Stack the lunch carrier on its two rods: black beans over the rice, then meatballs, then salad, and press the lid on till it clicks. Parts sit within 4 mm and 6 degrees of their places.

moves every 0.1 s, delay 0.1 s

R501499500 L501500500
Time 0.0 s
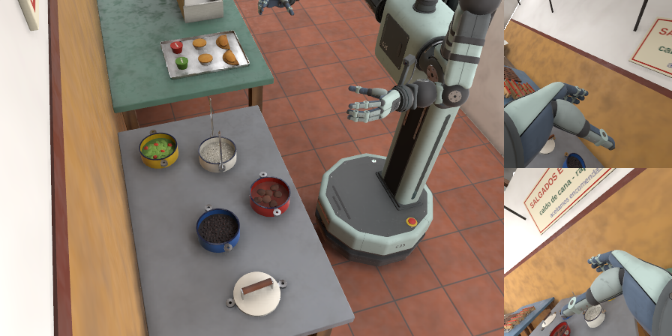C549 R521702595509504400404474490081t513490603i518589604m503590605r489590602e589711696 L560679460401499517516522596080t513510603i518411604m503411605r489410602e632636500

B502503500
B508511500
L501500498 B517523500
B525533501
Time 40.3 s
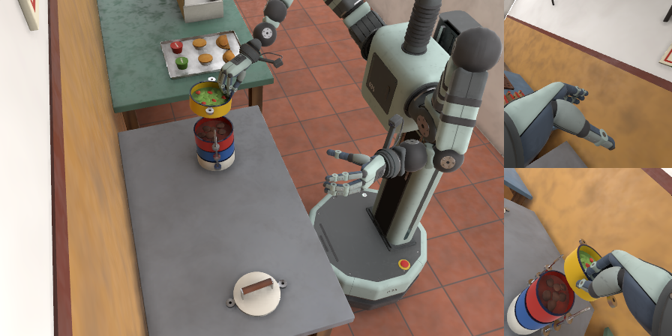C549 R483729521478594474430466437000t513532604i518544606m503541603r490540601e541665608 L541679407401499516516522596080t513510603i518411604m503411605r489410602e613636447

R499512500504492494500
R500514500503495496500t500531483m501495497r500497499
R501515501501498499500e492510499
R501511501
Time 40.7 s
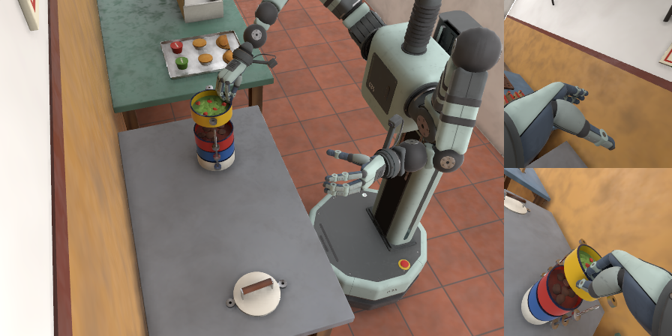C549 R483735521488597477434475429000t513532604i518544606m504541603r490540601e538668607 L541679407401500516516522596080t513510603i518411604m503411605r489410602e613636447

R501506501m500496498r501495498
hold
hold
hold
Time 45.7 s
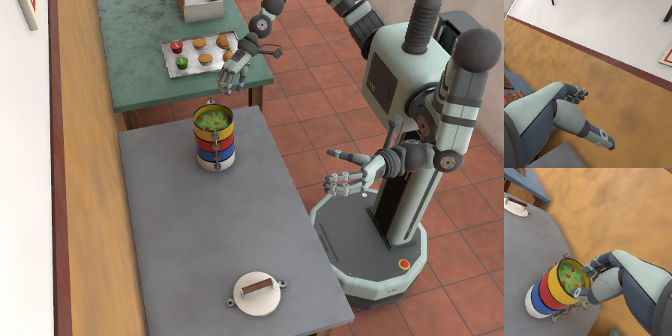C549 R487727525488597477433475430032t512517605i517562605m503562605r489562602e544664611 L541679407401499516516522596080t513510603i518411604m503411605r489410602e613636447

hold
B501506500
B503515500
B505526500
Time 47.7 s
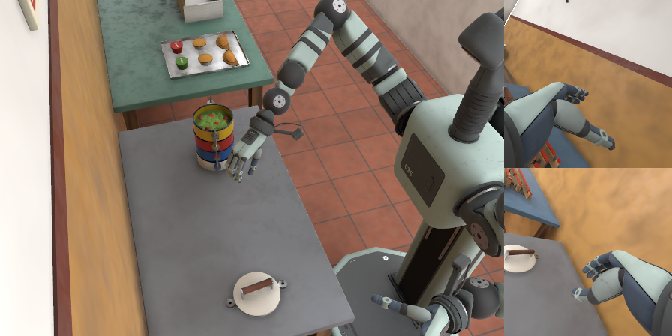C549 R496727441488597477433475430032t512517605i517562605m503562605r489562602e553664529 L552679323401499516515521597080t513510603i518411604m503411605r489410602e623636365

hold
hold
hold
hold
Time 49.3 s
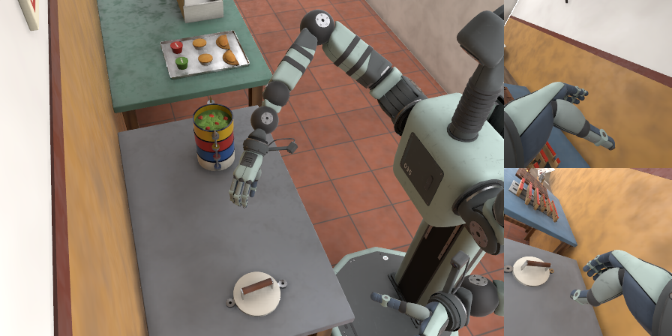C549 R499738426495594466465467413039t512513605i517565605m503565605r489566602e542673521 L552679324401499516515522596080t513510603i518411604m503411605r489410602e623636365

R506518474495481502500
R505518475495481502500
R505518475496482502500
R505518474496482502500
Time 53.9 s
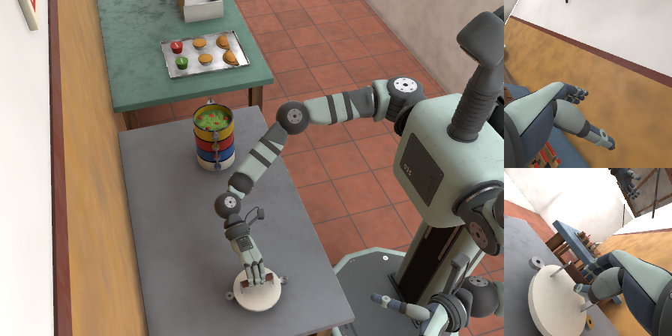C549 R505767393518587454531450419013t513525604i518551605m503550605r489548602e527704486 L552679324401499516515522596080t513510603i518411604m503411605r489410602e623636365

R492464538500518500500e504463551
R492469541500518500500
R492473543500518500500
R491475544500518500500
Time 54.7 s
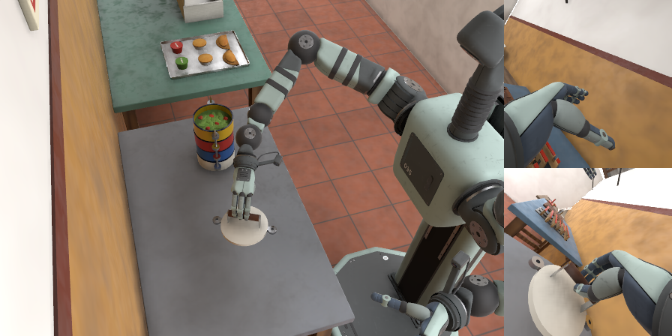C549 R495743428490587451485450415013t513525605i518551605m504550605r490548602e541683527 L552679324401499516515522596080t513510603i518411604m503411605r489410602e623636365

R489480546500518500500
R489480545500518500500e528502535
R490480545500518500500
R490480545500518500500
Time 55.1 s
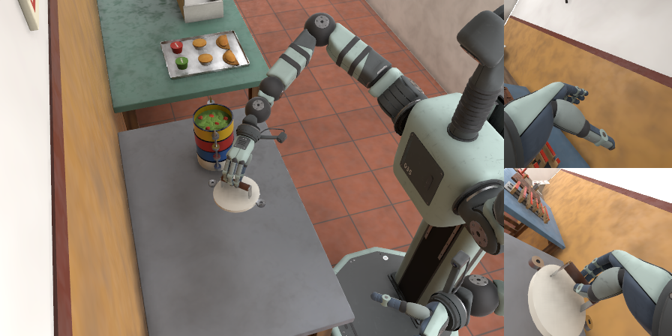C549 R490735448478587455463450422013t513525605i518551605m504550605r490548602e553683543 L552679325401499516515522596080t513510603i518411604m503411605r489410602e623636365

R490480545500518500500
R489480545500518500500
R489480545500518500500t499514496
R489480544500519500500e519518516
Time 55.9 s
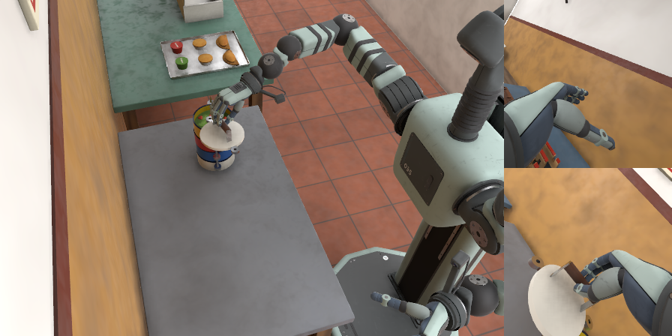C549 R479719488458587473427450453013t513525605i518551605m504550605r490548602e570697558 L552679325401499516515522596080t513510603i518411604m503411605r489410602e623636365

R489490546500519500500
R489494545500518500500
R491507538500515500500
R493517528500512500500
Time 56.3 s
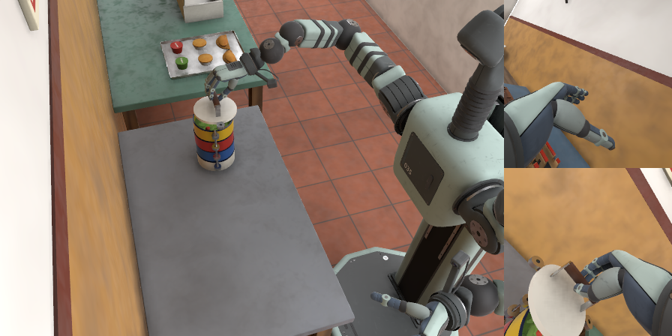C549 R473716508452587486417450474013t513525605i518551605m504550605r490548602e573701559 L552679325401499516515522596080t513510603i518411604m503411605r489410602e623636365

R496518516501507500500
R499512505501503500500
R501505500
hold
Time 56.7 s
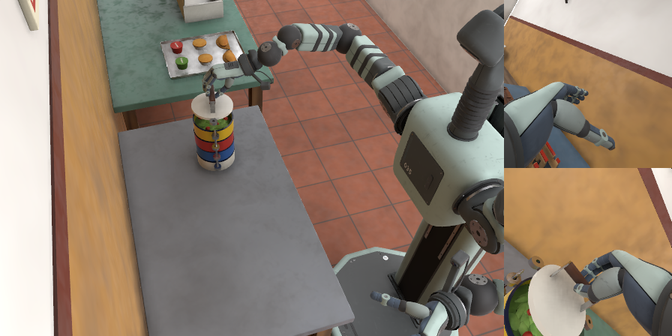C549 R471723514452587490415451481013t513525605i518551605m504550605r490548602e574704560 L551679325401500516515522596080t513510603i518411604m503411605r489410602e623636365

hold
hold
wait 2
R502498497
hold
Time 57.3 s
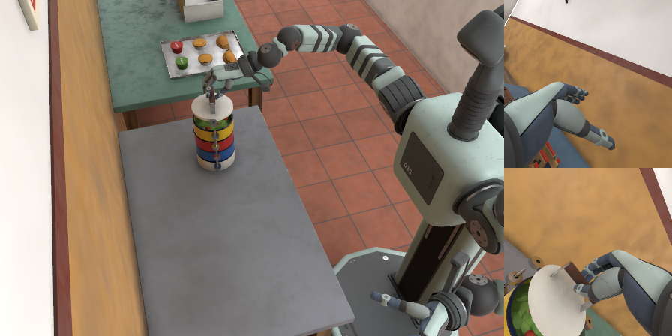C549 R471723514452587490415451481013t513525605i518551605m504550605r490548602e574704560 L551679325401499516515522596080t513510603i518411604m503411605r489410602e623636365

hold
hold
R501501499502499500500
R501503498503498500500
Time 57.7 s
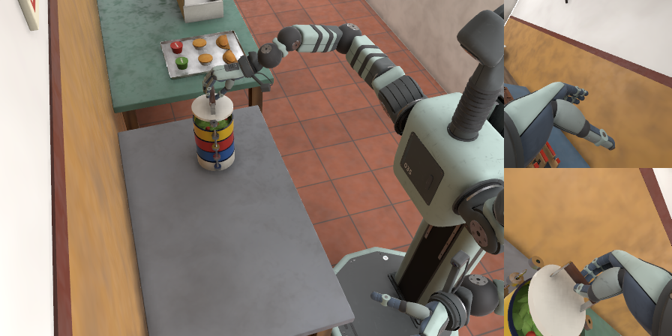C549 R471723513452587491415451480013t513525605i518551605m504550605r490548602e574704560 L552679325401499516515522596080t513510603i518411604m503411605r489410602e623636365

R501504498503498500500
R501503498502498500500
R501501498
Rm500498499r500496498
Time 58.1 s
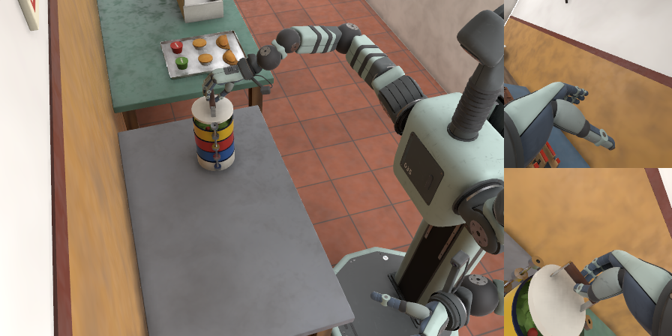C549 R471725513452587492416452476013t513525605i518551605m504550605r490548602e573704560 L551679325401499516515522596080t513510603i518411604m503411605r489410602e623636365

hold
hold
R501499500
R501501500500500499500
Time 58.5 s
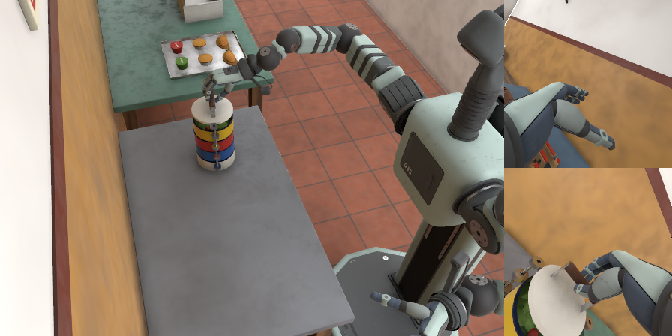C549 R471725513452587492416452476013t513524605i518551605m504550605r489547602e573704560 L552679325401499516515522596080t513510603i518411604m503411605r489410602e623636365

R501503499
R501504499
R502504499
R502504500
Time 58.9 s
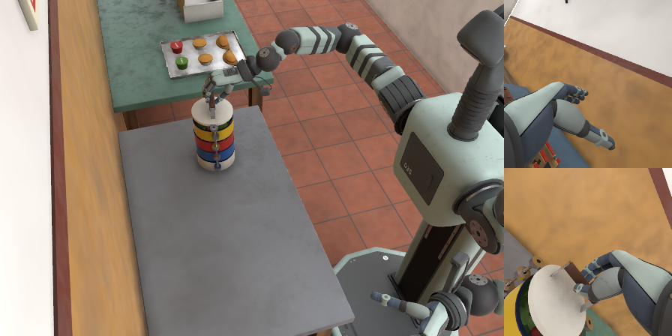C549 R471727513453588492415453476013t513524605i518551605m504550605r489547602e573704560 L551679325401499516515522596080t513510603i518411604m503411605r489410602e623636365

R502504500
R501505500
R501505499
R501505500t498515495m500499500
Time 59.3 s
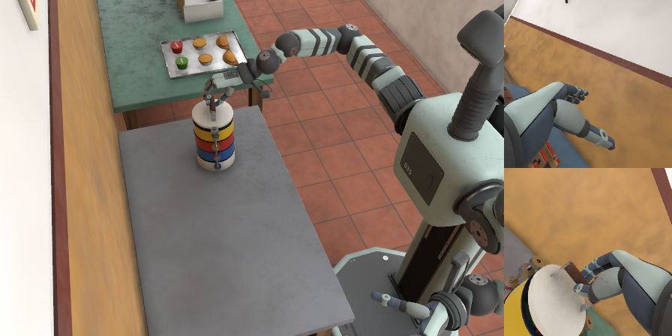C549 R471730513453588492415453476013t513524605i518551605m504550605r489548602e574705560 L552679325401499516515522596080t513510603i518411604m503411605r489410602e623636365

R502504500
R502502500
hold
R501500500
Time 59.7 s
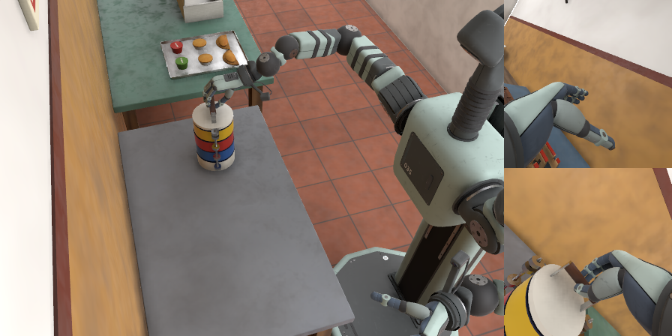C549 R471731513453588492415453476013t513525604i518551605m504551606r489548602e574705560 L552679325401499516515522596080t513510603i518411604m503411605r489410602e623636365

hold
Rt499513496i500493498r501497499
R501500500t499506498i500497499r500499499
Rt500499500i500501500m500501500r499500500
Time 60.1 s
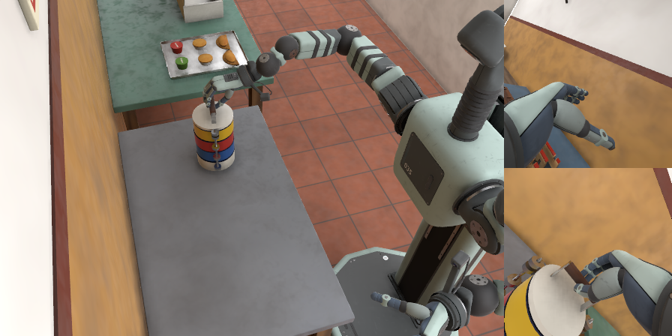C549 R471731512453588492415453476014t513525604i518551605m504551606r489548602e574705560 L552679325401499516515522596080t513510603i518411604m503411605r489410602e623636365

R501501500501501498500r500501500
R500502500501501495500i500501500m500501500r500501500
R500504499501500491500t500499500i500501500m500501500
R499505498502500487500t500498500i500502500m500502500r500502500
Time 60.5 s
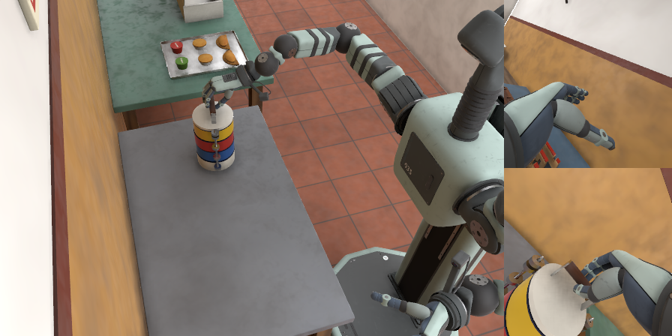C549 R471732513459591494412459476017t513523604i518553605m504552606r489550602e571701559 L552679325401499516515522596080t513510603i518411604m503411605r489410602e623636365

R499505498502501484500t500495500i500505500m500506500r500505500
R499504498502501483500t500497500m500506500r500509500
R499503498502501484500e479474482
R499504498502501484500r501504500
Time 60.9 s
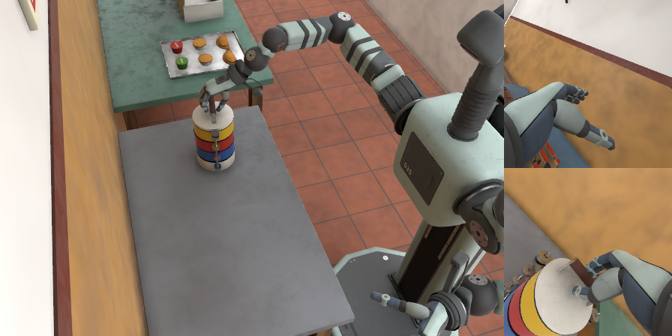C549 R471735512482598497404482477025t513520604i518558605m504558606r489558602e563689552 L551679325401499516515522596080t513510603i518411604m503411605r489410602e622636365

R499505498501501488500
R500504499501501495500
R501505500
R502505501
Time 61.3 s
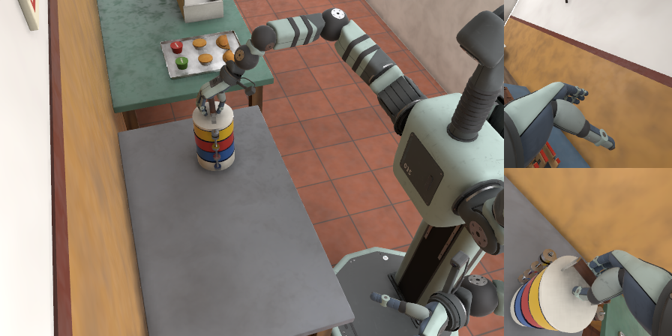C549 R470737512493600499403493478026t513520604i518558605m504559606r490559602e559685548 L551679325401500516515522596080t513510603i518411604m503411605r489410602e623636365

R502506500
R501508500
R500510500
R500512501
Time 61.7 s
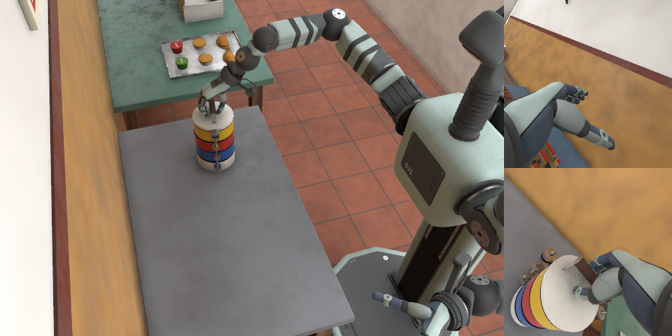C549 R471738512492600499403492478025t512520604i518558605m504559606r490559602e559685548 L552679324401499516515522596080t513510603i518411604m503411605r489410602e622636365

R500514502
R500515502
hold
Rt502499501
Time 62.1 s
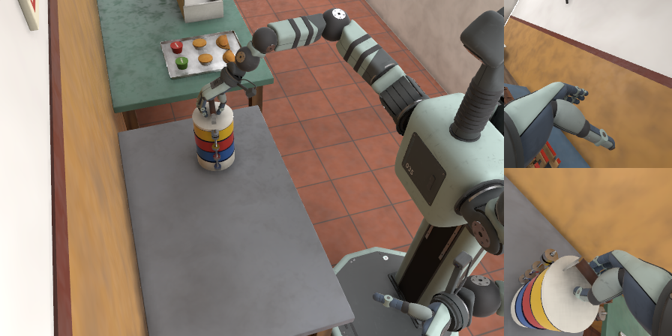C549 R471738511492600499403492478025t511521604i518558605m504559606r490559602e558685548 L552679324401499516515522596080t513510603i518411604m503411605r489410602e622636365

hold
Rt503499502
Rt504498502i500501500m500501500r500501500
R500510503t504494502i500505500m500505500r500505500
R501504503500500501500t504490501i500507500m500507499r500507500
R501488502499500504500t504488501
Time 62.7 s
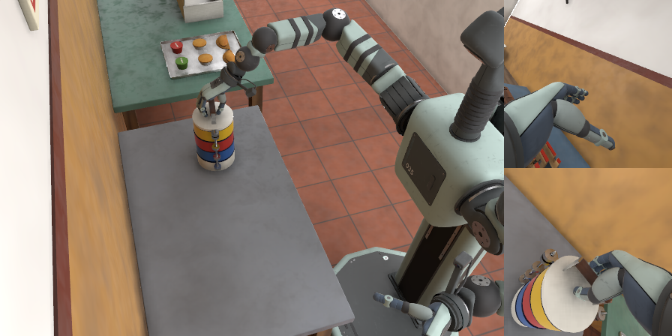C549 R471738512493600499403493478028t512520605i518561605m504561606r490562602e559685548 L552679324401499516515522596080t513510603i518411604m503411605r489410602e622636365

R503469501498500507500t503487500m500503500
R513455502498500509500t500495499
R526456505498500508500t498501499
R537469507498500508500t498504500e523525520
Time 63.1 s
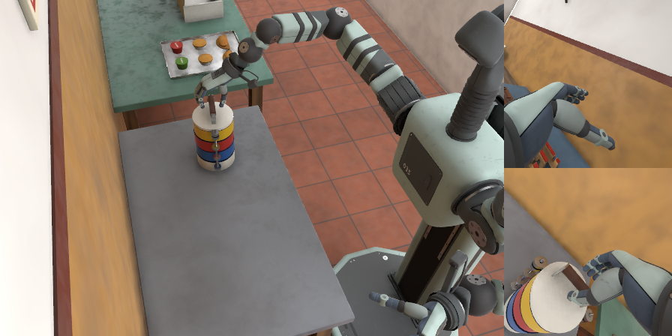C549 R473725513484599497404483478044t515509605i518565605m503566605r490566602e566686553 L551679325401500515515522596080t513510603i518411604m503411605r489410602e623636365

R543482509498500507500t498503500e522540520
R537492509499500505500
R525497507500500503500
R513498502500500502500
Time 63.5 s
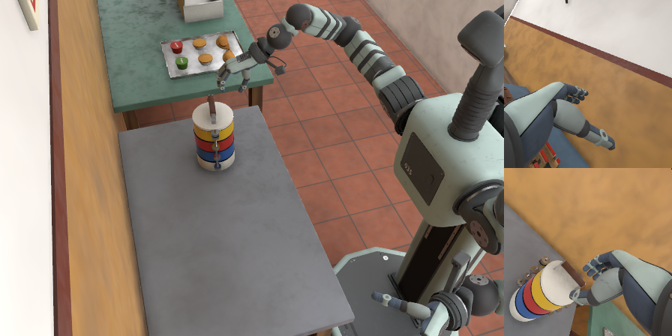C549 R488718516474596494406474478040t513512605i518565605m503566606r490566602e574700560 L552679325401499516515522596080t513510603i518411604m503411605r489410602e622636365

hold
R502500499
hold
hold
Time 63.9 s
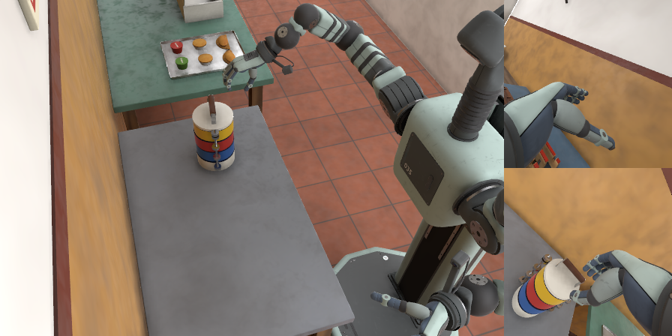C549 R490718517473596494406473478040t513513605i518565605m503566606r490566602e574702560 L551679325401500516515522596080t513510603i518411604m503411605r489410602e622636365

hold
hold
hold
hold
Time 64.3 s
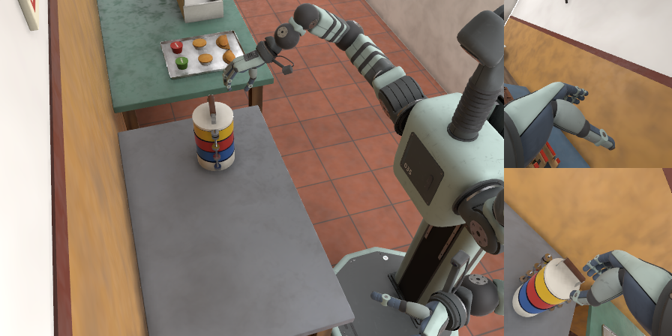C549 R490718517473596494406473478040t513513605i518565605m503566606r490566602e574702560 L552679325401499516515522596080t513510603i518411604m503411605r489410602e622636365

hold
hold
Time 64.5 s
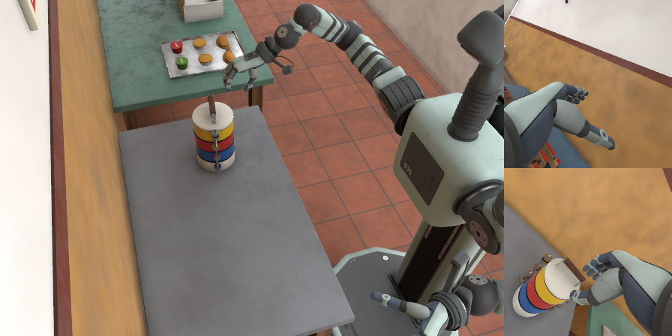C549 R490718517473596494406473478040t513513605i518565605m503566606r490566602e574702560 L552679325401499516515522596080t513510603i518411604m503411605r489410602e622636365

hold
R502499500
done
